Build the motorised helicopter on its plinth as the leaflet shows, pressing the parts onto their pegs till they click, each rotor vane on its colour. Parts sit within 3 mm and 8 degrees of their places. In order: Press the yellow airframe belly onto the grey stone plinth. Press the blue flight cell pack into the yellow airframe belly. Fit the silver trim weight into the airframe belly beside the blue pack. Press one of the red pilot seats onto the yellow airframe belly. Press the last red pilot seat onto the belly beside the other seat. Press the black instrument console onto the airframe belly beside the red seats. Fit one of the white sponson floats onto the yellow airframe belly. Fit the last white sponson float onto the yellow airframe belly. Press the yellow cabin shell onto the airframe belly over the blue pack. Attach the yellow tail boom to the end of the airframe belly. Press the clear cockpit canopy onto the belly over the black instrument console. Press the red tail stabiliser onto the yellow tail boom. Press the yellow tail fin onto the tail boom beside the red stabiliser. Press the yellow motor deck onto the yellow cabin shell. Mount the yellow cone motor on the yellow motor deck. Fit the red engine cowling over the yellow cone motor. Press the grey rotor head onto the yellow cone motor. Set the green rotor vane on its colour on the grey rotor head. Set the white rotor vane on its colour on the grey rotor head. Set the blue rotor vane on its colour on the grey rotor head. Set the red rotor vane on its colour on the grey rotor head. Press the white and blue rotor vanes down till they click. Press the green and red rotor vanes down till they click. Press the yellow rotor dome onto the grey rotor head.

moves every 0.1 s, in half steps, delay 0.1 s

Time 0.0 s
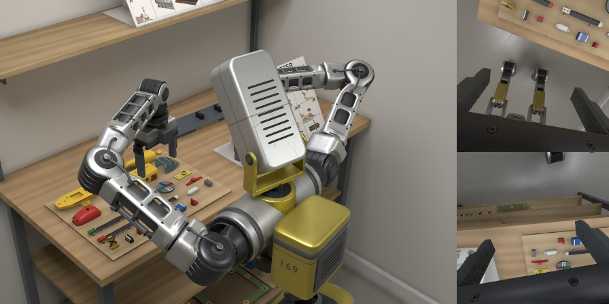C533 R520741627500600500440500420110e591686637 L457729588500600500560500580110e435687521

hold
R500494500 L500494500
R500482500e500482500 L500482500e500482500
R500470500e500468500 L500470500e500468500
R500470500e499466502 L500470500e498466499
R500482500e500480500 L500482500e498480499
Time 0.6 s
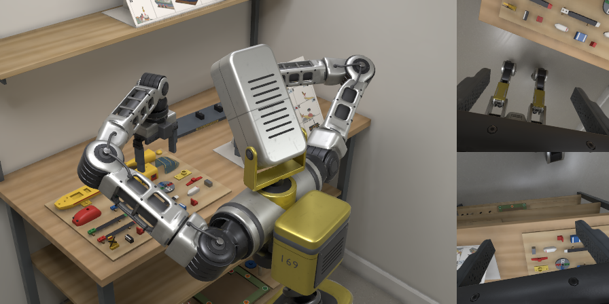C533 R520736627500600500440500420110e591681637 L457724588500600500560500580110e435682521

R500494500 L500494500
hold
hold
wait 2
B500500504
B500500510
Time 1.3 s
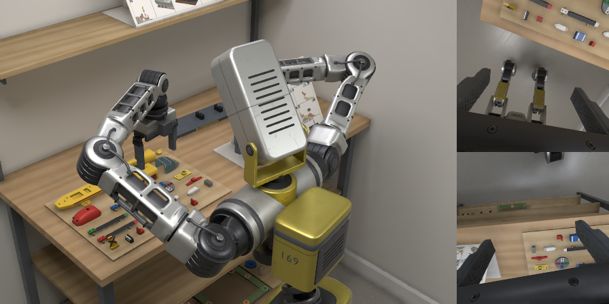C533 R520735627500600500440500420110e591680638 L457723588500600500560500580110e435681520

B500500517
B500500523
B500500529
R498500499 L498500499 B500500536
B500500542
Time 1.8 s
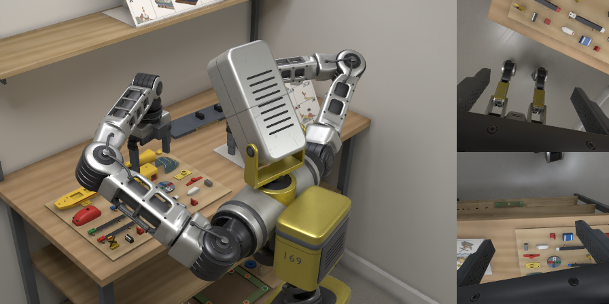C533 R513735626500600500445500416110e584680641 L453723583500600500555500584110e436681514

B500500548
B500500553
B500500558
B500500563
B500500568
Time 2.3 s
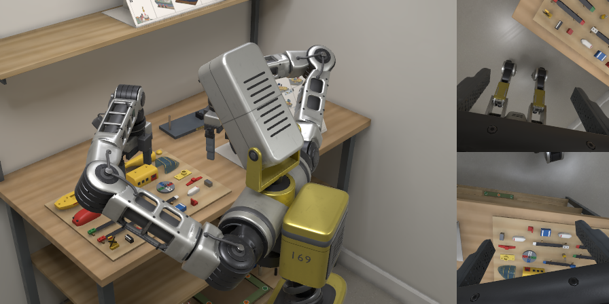C533 R495735620500600500461500408110e562680647 L444723566500600500539500592110e440681495

B500500572
L501500497 B500500575
R497500499 B500500578
B500500581
B500500583
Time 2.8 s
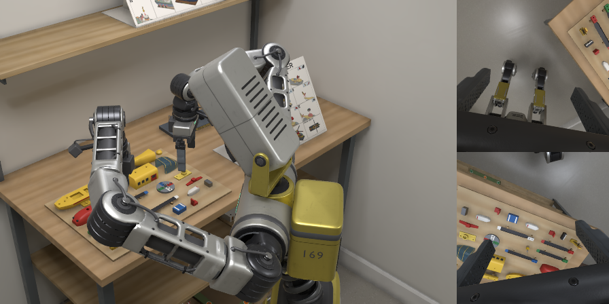C533 R472735605500600500488500401110e529679649 L437723540500600500512500599110e452681470

B500500584
B500500585
B500500586
B500500587
B500500587
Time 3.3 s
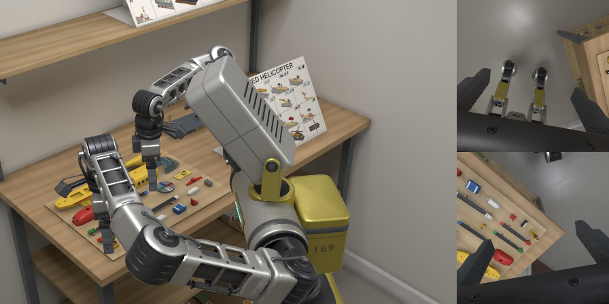C533 R451735581500600500519500402110e492679641 L439723508500600500481500598110e475681446

L500500500 B500500585
B500500583
B500500582
B500500580
B500500576
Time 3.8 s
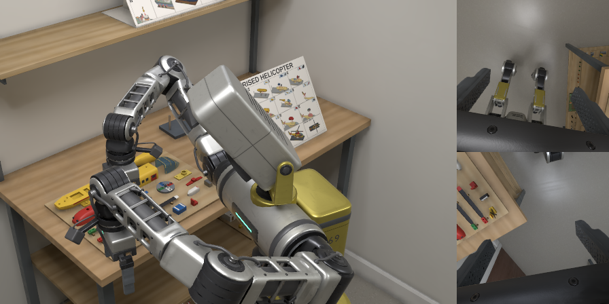C533 R439735551500600500549500413110e459679621 L450723478500600500451500587110e503681431

B500500572
B500500569
B500500565
B500500560
R501500503 L499500502 B500500555
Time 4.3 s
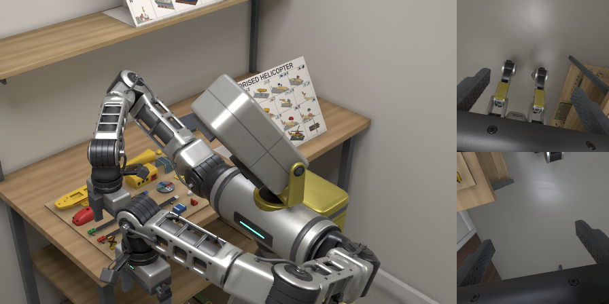C533 R437735522500600500572500430110e434679592 L468723455500600500428500570110e534681425

B500500550
B500500544
B500500538
B500500532
B500500525
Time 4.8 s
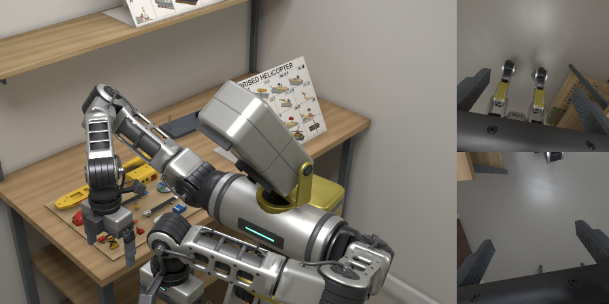C533 R439735507500600500582500442110e426680578 L480723445500600500418500558110e548681426

B500500519
R499500502 L499500502 B500500512
B500500506
hold
hold
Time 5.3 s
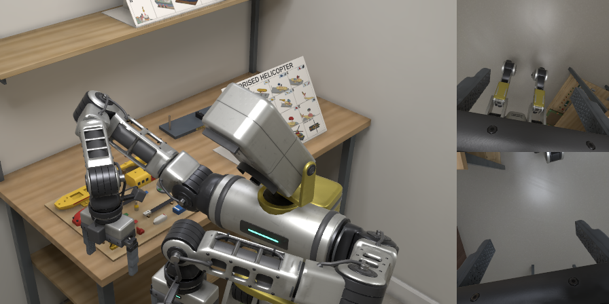C533 R440735501500600500585500447110e423680571 L485723442500600500415500553110e554681427

hold
B495500507
B484500520
B470499537
R504498501 L506498503 B458498551
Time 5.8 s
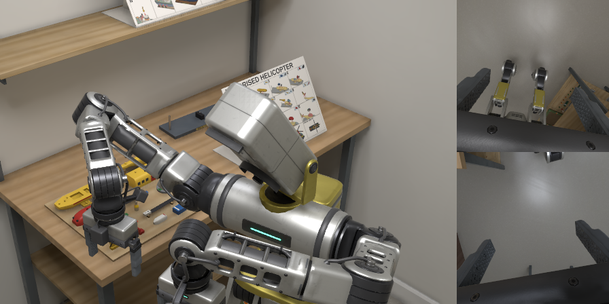C533 R443735501500600500587500451110e424680571 L490724443500600500413500549110e558681429

B449497562
B444497568
B443496570
B446496568
B452497560
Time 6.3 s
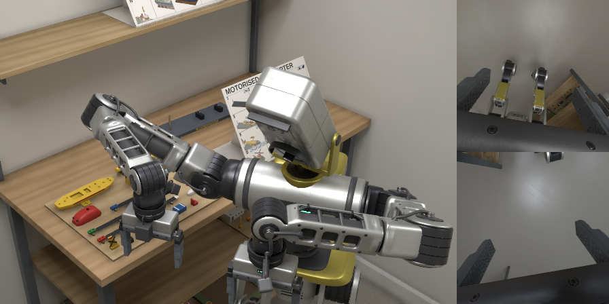C533 R467735505500600500597500475110e429679567 L527723463500600500403500525110e598681468

L499500498 B461498549
B472499535
B485500518
L496502497 B494500501
R497502499 L497502497 B494500486
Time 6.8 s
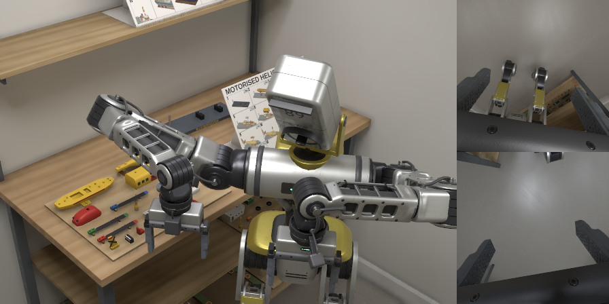C533 R476735509500600500599500486110e432680567 L540723474500600500401500514110e610681487

B486500473
R498498505 L498498505 B476501460
L498498505 B468502448
B463502439
R499500503 B459502431
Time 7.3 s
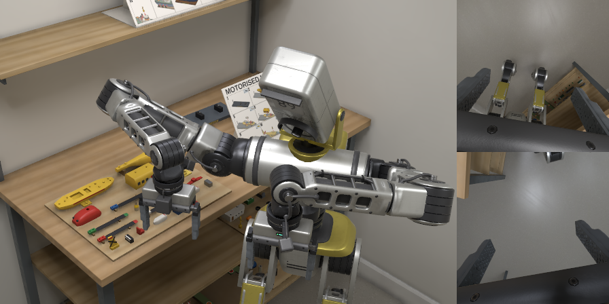C533 R470735531500600500596500472110e434680590 L529723487500600500404500528110e601681490

B456503426
L500498503 B455503424
B455503424
B457503426
B460503431
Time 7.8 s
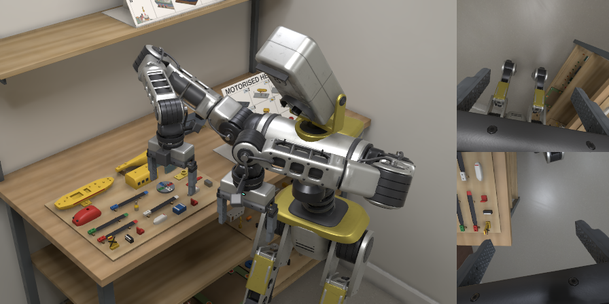C533 R468735583500600500583500445110e454680654 L511723523500600500417500555110e580681505

B464503439
B470502448
R499500497 B477501459
L499502497 B484500472
L500502496 B491500486
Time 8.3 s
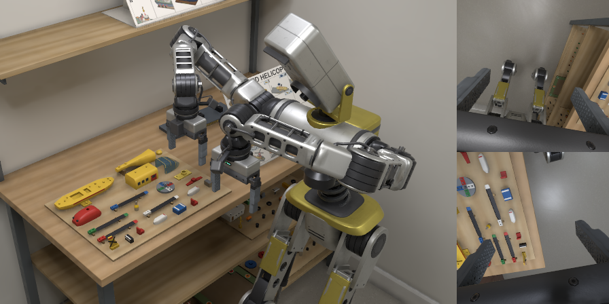C533 R475735613500600500572500431110e473680685 L507723546500600500428500569110e571681516

R500500496
hold
hold
hold
hold
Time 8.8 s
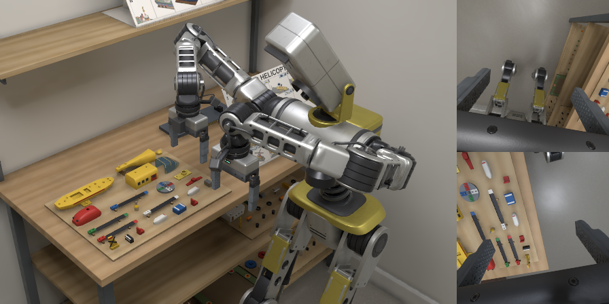C533 R476735613500600500572500431110e474680685 L507723546500600500428500569110e572681516

hold
hold
E490500
E465498
E432497
E402495
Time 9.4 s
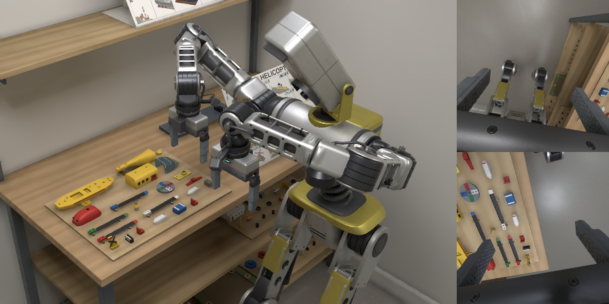C533 R476735613500600500572500431110e474680686 L507723546500600500428500570110e572681516

E386495
E388495
E410496
E445497
hold
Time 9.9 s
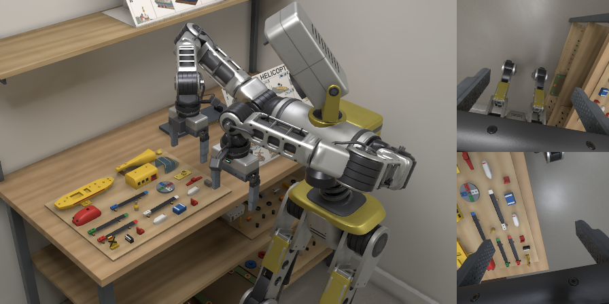C533 R476735613500600500572500431110e474680686 L507723546500600500428500570110e572681517

hold
hold
hold
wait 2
R498478498498502500460
R495452497498506502460
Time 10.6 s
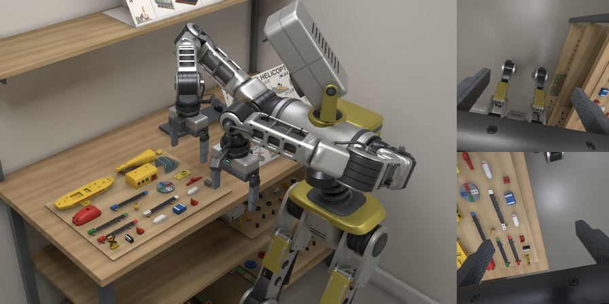C533 R476735613500600500572500431110e474680686 L507723546500600500428500570110e572681517

R493424497495508505476
R494404499491510506500
R494380503483512505500
R497364509474514504500
R499354520462514506500
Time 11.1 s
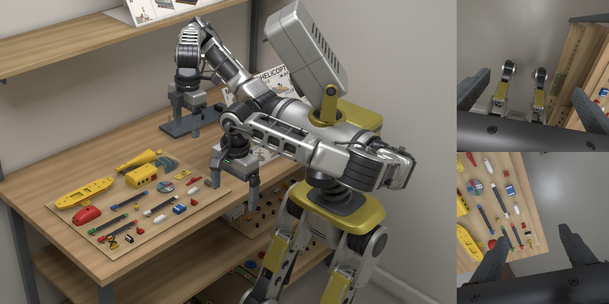C533 R474713613496600492566496425068e480675688 L507723546500600500428500570110e572681517

R501352534448514506500
R502362552434514506500
R501378569422512504500
R497400583409508500500
R496420592400504496500
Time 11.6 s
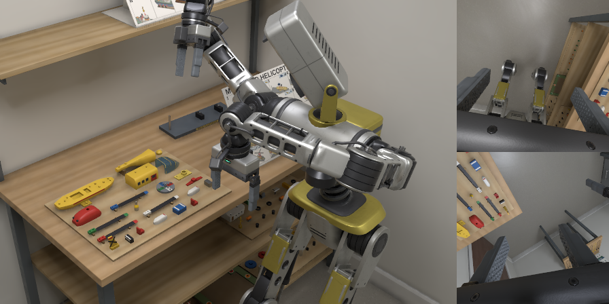C533 R475676624488582444558460429068e483687701 L507723546500600500428500570110e572681516

R494446590401496489500
R491468584405490487500e430660428
R488488581404482483500e445652407
R485502583404476479500e465650394
R481514582405468478500
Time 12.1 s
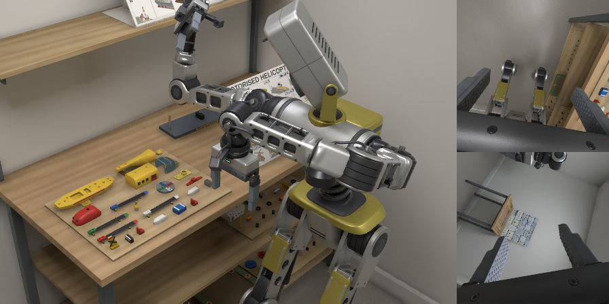C533 R473663650500499400551414501068e466737684 L507723546500600500428500569110e572681516

R476524579409460478500
R472536577412452482500
R467546576415446485500
R463556573418440491500
R460562569421434498500
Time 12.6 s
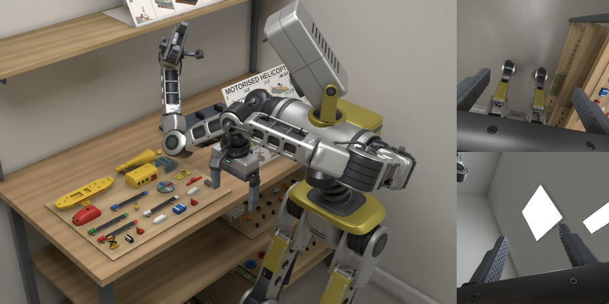C533 R466672672529426440518442580068e467758647 L507723546500600500428500570110e572681517

R453572562424430506500
R448580555427430514500
R444588545429432523500
R443594535430434531500
R437600524431438539500
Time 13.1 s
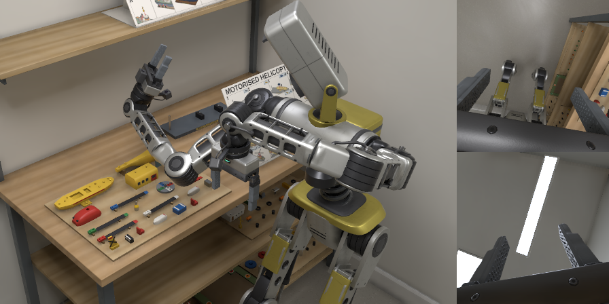C533 R452693686551418525461504592068e470751616 L507723546500600500428500570110e572681517

R433604513430442545500
R431606501429450552500
R429610489428458556500
R426614477426466560500e490408477
R422616466425474564500e490406489
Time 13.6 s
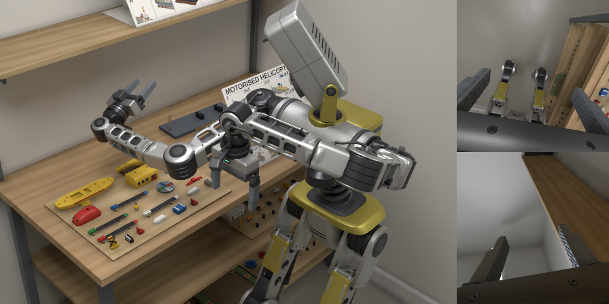C533 R434722687548481585417522552068e470729604 L507723546500600500428500570110e572681517

R418618452422484567500e481410509
R415618438420494567500e481418521
R413614427419504565500
R415608420419512561500
R413602412418522558500
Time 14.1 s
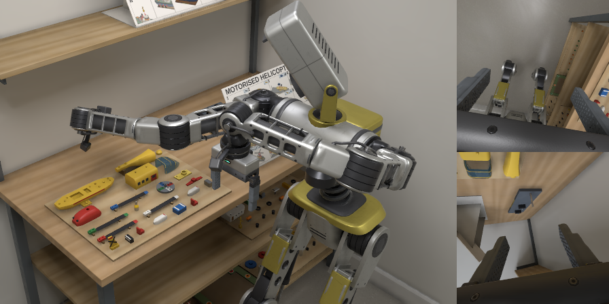C533 R414750673529558576407499537068e466712608 L507723546500600500428500569110e572681517

R414596406417530552500
R423580413426532542500
R438562429438530532500
R456542450455524521500
R471528468470518513500
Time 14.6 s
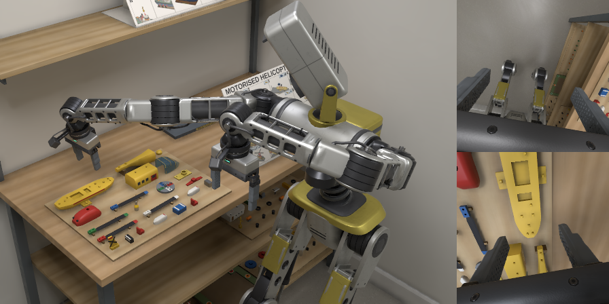C533 R392773648504599510424496564068e458706625 L507723546500600500428500570110e572681517

R486516486485510506500
hold
R500502502
hold
R500506502
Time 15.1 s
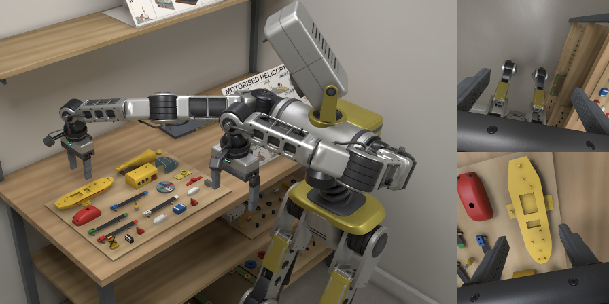C533 R389776645500600500428500569068e458706626 L507723546500600500428500570110e572681517

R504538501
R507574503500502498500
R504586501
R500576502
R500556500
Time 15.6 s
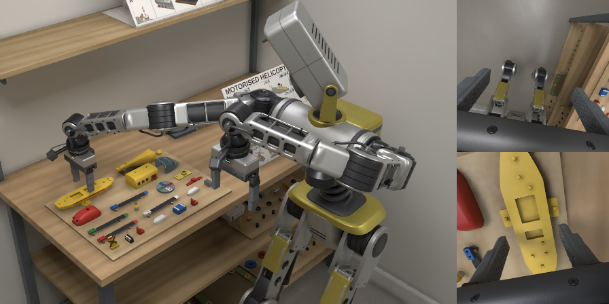C533 R390792646501600500428500570068e456716628 L507723546500600500428500570110e572681517

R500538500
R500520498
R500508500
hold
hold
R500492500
